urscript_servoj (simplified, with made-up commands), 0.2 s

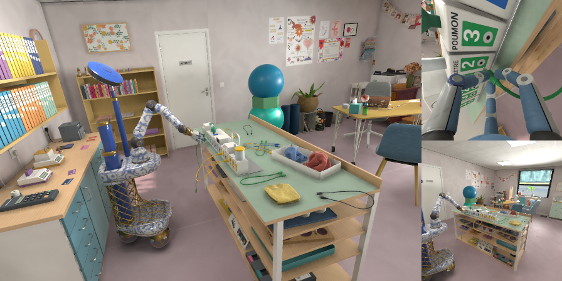R joints -23 27 -33 118 -62 -31 -104, 647 24 909, 76 22 -61, -65 17 -74, 12, tips 0 -12 144, 14 6 145, -13 6 146. Torso joints 440. Base. Camera 255 -1925 1660, 21 91 -36, 96 -26 -8
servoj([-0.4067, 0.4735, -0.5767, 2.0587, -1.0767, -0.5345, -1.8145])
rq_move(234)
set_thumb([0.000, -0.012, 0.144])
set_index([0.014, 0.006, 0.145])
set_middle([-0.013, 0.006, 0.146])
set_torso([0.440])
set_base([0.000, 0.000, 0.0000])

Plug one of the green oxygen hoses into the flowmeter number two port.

servoj([-0.3518, 0.4627, -0.5227, 1.9755, -1.4218, -0.4781, -1.4922])
rq_move(255)
set_thumb([0.000, -0.009, 0.143])
set_index([0.000, 0.001, 0.139])
set_middle([-0.002, 0.001, 0.140])
